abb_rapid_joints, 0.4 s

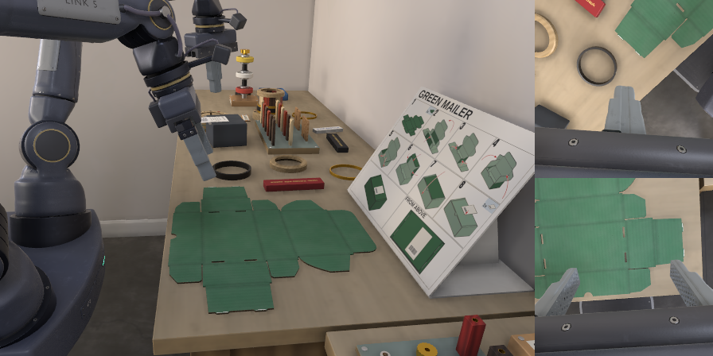R joints -16 4 24 107 -34 68 49, 389 -95 199, 37 -1 -93, -1 -100 1, 100. L joints 23 9 43 83 -28 93 -37, 422 244 248, 9 2 -100, -81 -58 -9, 0. Torso joints 394. Base. Camera 372 -760 445, 16 91 -39, 99 -16 4
T_ROB_R: MoveAbsJ [-16.3,4.1,23.9,106.8,-33.7,68.1,49.0], vmax, fine, tool0;
T_ROB_R: g_MoveTo 100.0;
T_ROB_L: MoveAbsJ [22.9,8.7,42.8,82.8,-27.9,92.9,-36.6], vmax, fine, tool0;
T_ROB_L: g_MoveTo 0.0;
Set_torso [393.6];
Set_base [0.0,0.0,0.0];

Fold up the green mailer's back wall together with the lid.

T_ROB_R: MoveAbsJ [-16.2,4.1,23.9,106.8,-33.7,68.1,48.9], vmax, fine, tool0;
T_ROB_L: MoveAbsJ [6.2,25.5,45.7,68.9,-39.0,98.5,-36.9], vmax, fine, tool0;
Set_base [-0.1,0.1,0.0];
